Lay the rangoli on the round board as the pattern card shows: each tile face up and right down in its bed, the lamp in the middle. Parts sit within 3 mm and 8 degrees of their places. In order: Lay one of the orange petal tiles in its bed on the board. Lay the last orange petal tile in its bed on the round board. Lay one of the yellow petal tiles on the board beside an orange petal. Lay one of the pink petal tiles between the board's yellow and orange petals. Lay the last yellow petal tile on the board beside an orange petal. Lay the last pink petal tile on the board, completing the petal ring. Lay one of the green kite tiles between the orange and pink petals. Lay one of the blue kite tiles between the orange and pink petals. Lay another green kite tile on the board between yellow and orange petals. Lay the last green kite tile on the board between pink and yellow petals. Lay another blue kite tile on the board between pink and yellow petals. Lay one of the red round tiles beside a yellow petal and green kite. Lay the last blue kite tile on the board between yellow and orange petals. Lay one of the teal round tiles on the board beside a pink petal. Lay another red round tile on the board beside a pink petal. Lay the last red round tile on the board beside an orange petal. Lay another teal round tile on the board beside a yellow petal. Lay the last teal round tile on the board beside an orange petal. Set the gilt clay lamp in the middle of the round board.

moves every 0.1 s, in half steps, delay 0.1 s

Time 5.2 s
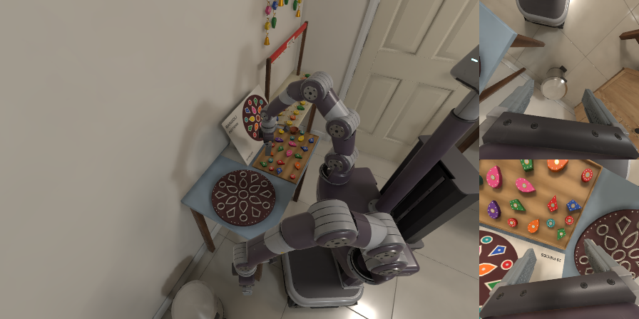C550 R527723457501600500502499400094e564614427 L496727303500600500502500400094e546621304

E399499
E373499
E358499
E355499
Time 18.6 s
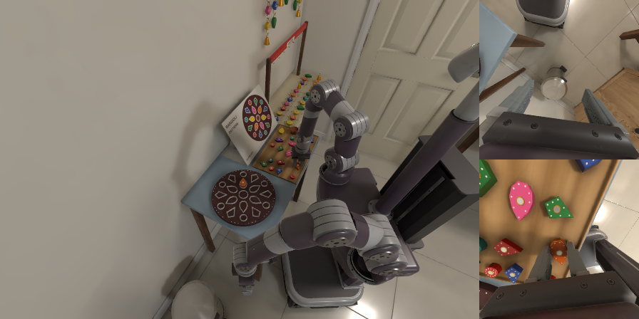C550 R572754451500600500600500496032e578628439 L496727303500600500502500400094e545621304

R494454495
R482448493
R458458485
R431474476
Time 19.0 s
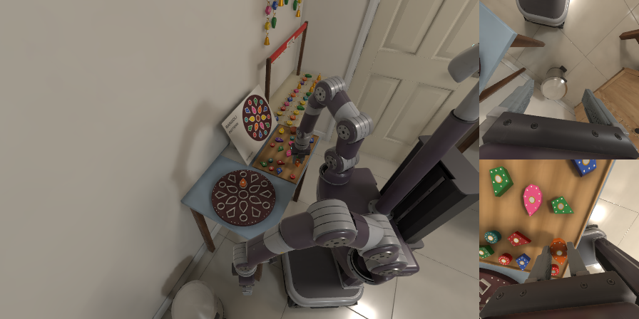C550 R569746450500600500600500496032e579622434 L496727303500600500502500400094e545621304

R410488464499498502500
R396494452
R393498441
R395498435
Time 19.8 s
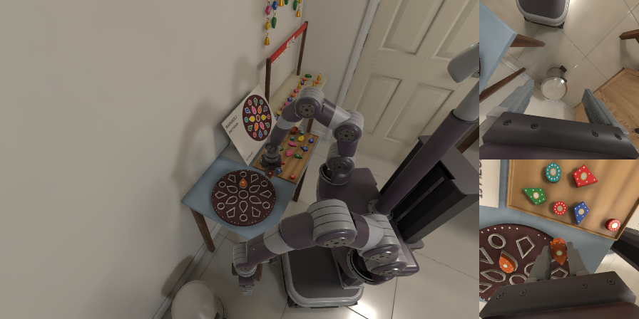C550 R526743426501600501600499497032e555624415 L496727303499600500502500400094e545621304

R413498411
R417500409497498503500
R421502408
R425504409
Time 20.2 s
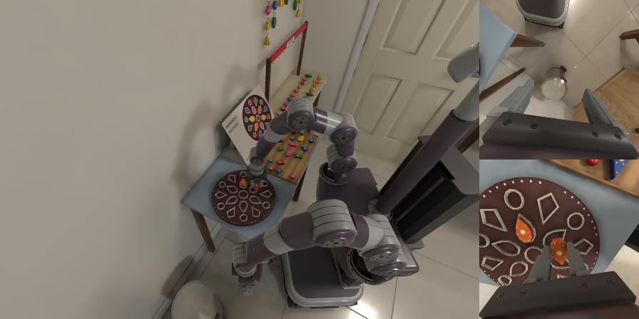C550 R508744407500600501600500498032e546628404 L496727303499600500502500400094e545621304

R433508412
R443514421
R462516442
R479512466
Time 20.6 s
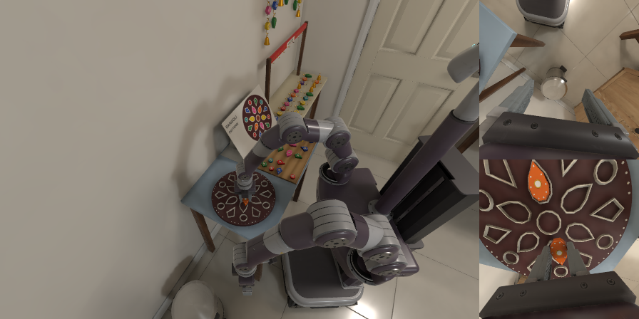C550 R496746392500600501600500498032e540633396 L496727303500600500502500400094e545621304

R490506484497498500500
hold
R501498498
hold
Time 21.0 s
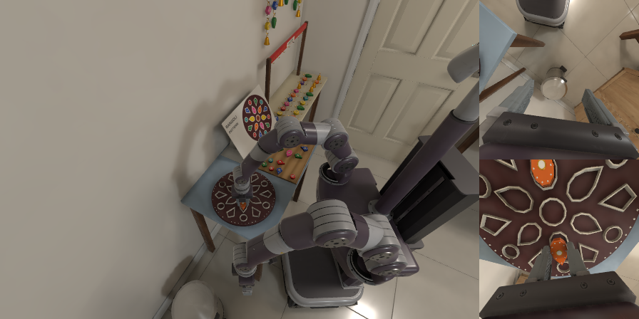C550 R494747389500600500600500499032e537635394 L496727303500600500502500400094e545621304

R503500500
R503506503
R503514503
R502518501
R502516501
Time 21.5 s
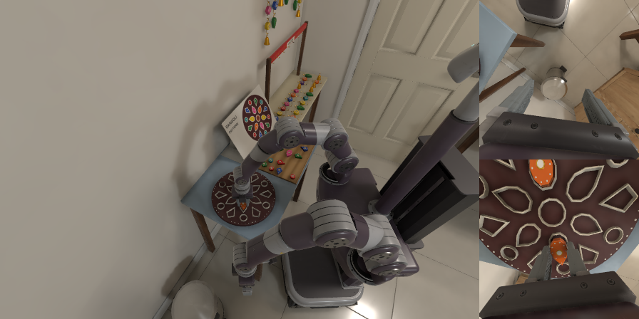C550 R495749389500600500600500499032e537637394 L496727303500600500502500400094e545621304

R502510501
R503506500500500503514
R503504500500500500507
R501500498500500500500
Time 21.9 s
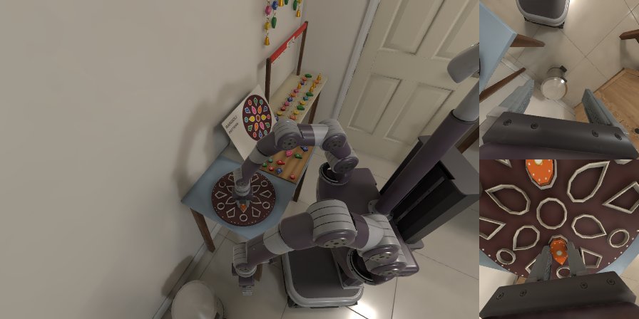C550 R495752389500600500600500499046e536639394 L496727303500600500502500400094e545621304

R500498500
hold
hold
hold
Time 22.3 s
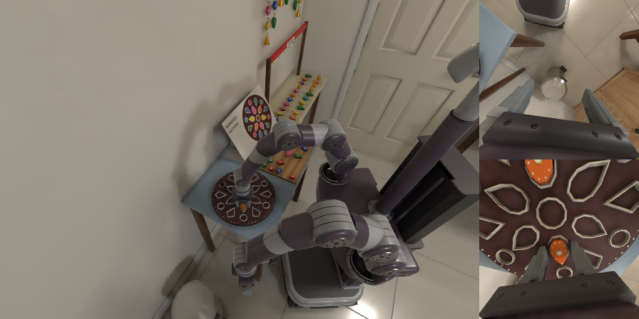C550 R494752389500600500600500499039e536639394 L496727303500600500502500400094e545621304

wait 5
R502500501
hold
hold
hold
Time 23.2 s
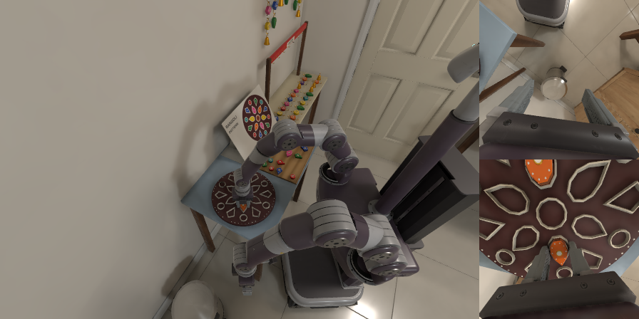C550 R494753389500600500600500499039e536639394 L496727303500600500502500400094e545621304

R503484500
R503468503
R511456512500502500500
R523452525500504500504
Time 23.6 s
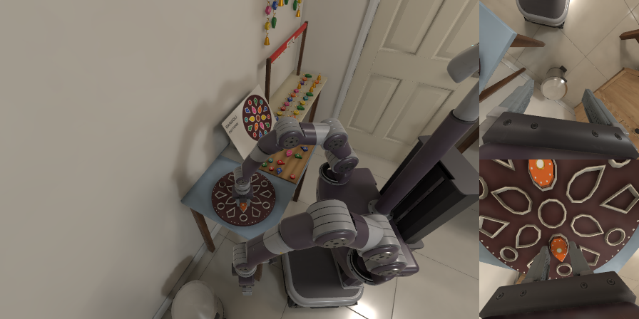C550 R495748390500600500600500499039e537636394 L496727303500600500502500400094e545621304

R538464548500508500500
R554478569500512500500
R569490586501514498500
R577496595501516498500
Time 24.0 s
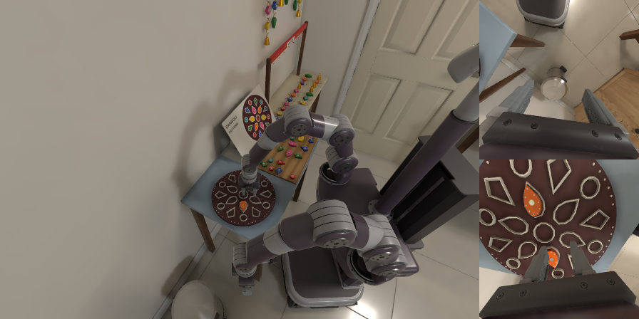C550 R504742401499600500600501492043e544628400 L496727303500600500502500400094e545621304

R580500598501516498500
R581500599501516498500
R580500598501516498500
R581500599501516498500
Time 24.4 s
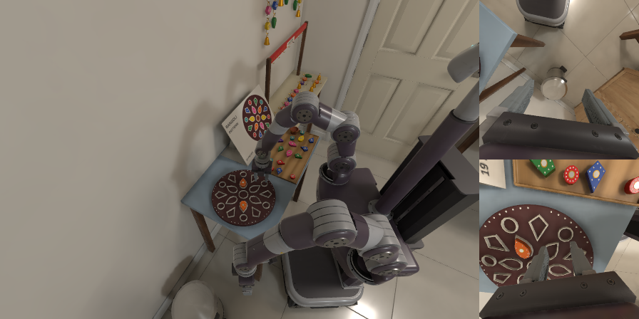C550 R522742425499600499598501479043e555623415 L496727303500600500502500400094e545621304

R581500596501516498500
R581498596504516498500
R581498599504516498500
R581498599503516497500
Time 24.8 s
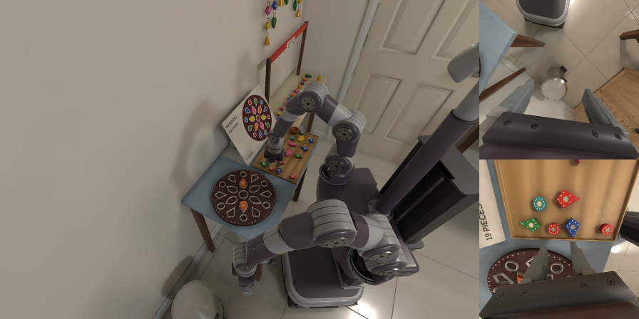C550 R537742443499600499595501469043e562622424 L496727303500600500502500400094e545621304

R583500601503516497500
R581500599503516497500
R581500596503516497500
R582498598504516498500
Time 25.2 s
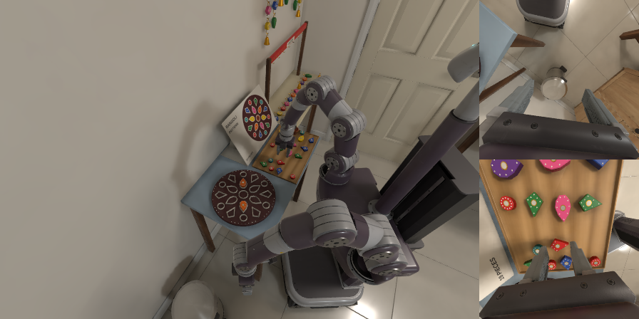C550 R553742464499600499591500458043e571623436 L496727303500600500502500400094e545621304

R582498598503516500500
R582500598501516498500
R581506599503516497500
R579512595503516497500
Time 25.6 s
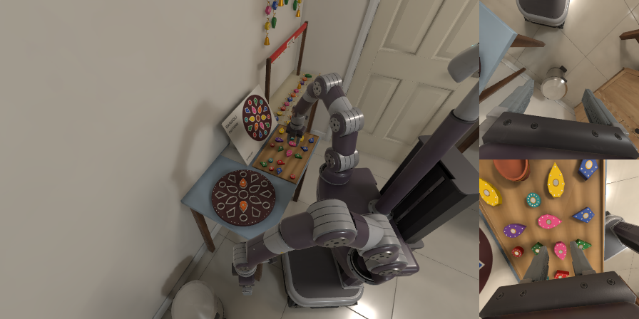C550 R570742485499600499585501447043e581626447 L496727303500600500502500400094e545621304

R573520587503516497500
R565528575503512497500
R547526553503508500500
R528518532503506500500
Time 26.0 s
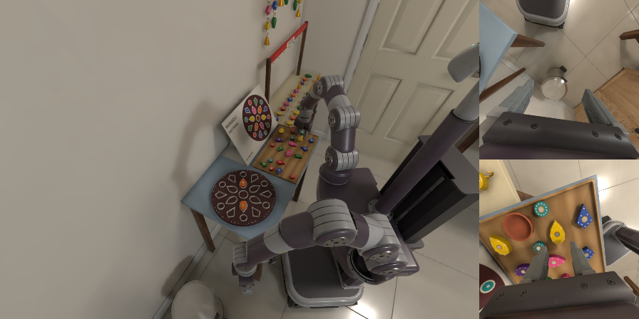C550 R585748503499600499579500439043e590636460 L496727304500600500502500400094e545621304

R514508514
hold
hold
hold
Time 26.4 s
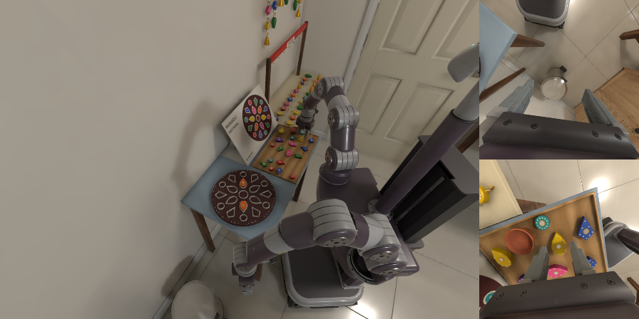C550 R586749505500600500578500438043e591638461 L496727303500600500502500400094e545621304

hold
R498508496
R497520495
R498524496500502500500
R501524498
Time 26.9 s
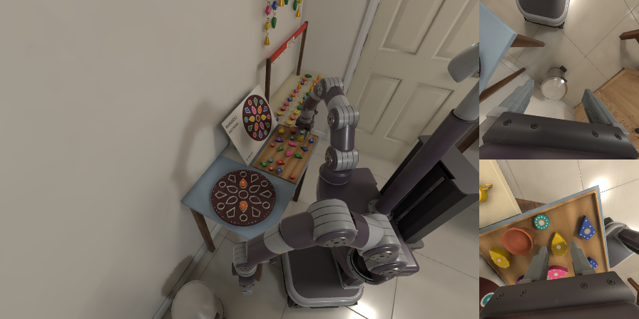C550 R586751504500600500578500438043e591639462 L496727303500600500502500400094e545621304

R501518498
R501510498
hold
hold
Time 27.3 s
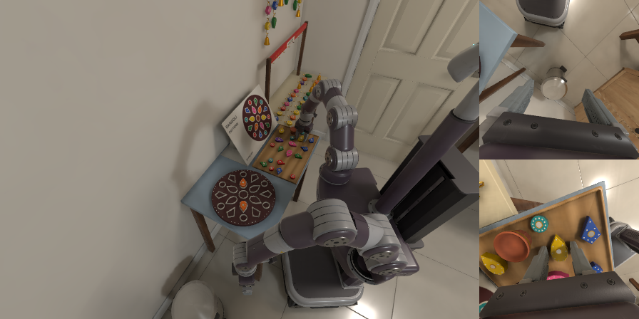C550 R586756504500600500578500437043e590642464 L496727303500600500502500400094e545621304

R501498498500500500460
R501498498500500500460
R501498498500500500468
hold
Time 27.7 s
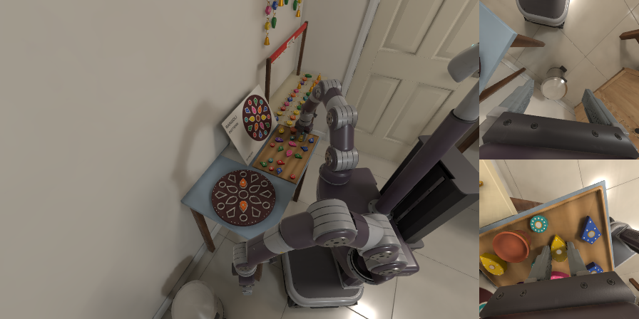C550 R586756504500600500578500437032e590642464 L496727303500600500502500400094e545621304

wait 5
R500498497
hold
hold
hold
R501484498
R500468497
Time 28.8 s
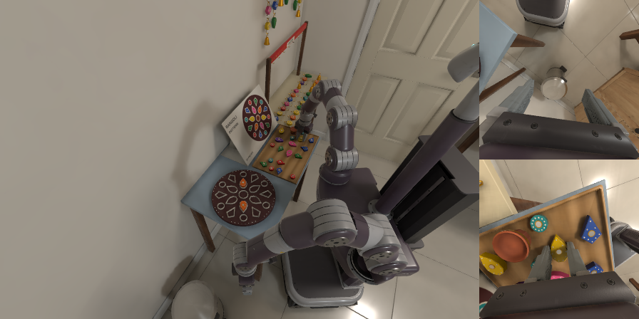C550 R585756504500600500578500437032e590642464 L496727303500600500502500400094e545621304

R495454491
R487446481500502500500
R471456463500504500500
R452472442500506500500
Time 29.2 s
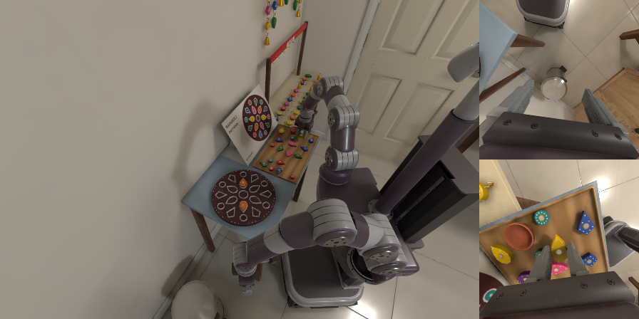C550 R584747503500600500577500436032e590635459 L496727303500600500502500400094e545621304

R435486422499508502500
R424494407499510502500
R421498405499512502500
R419498401499512502500
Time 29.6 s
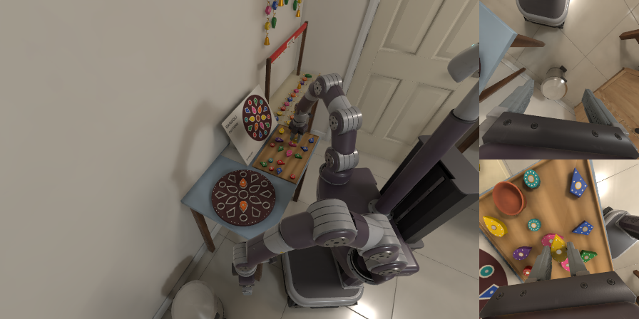C550 R571744487500600501573500432032e582628450 L496727303500600500502500400094e545621304

R419500401496512502500
R419500401496512502500
R419500401497512503500
R420498402497510503500
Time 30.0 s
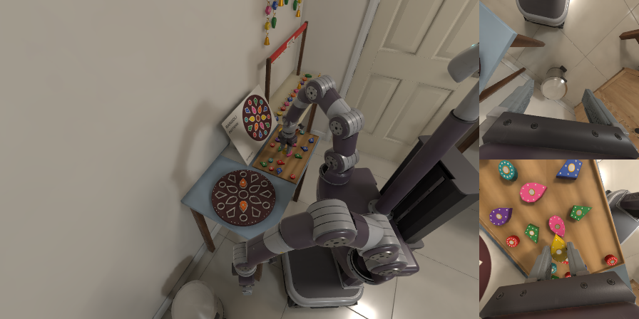C550 R554744467501600501567500425032e571625439 L496727303500600500502500400094e545621304

R420498402497510503500
R419498404497512503500
R419498401496512502500
R419500401496512502500
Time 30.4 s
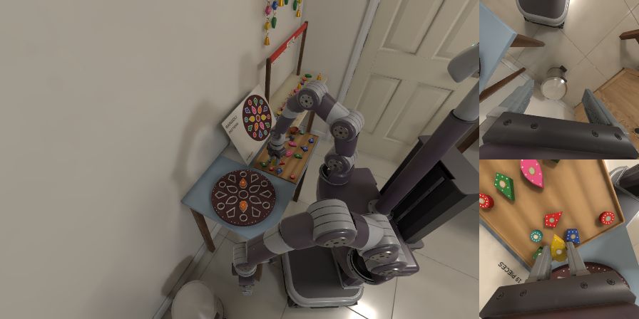C550 R537744447500600501560501420032e561624427 L496727303500600500502500400094e545621304

R419502401497512503500
R419504404497510503500
R428510411496510502500
R439516423496508502500
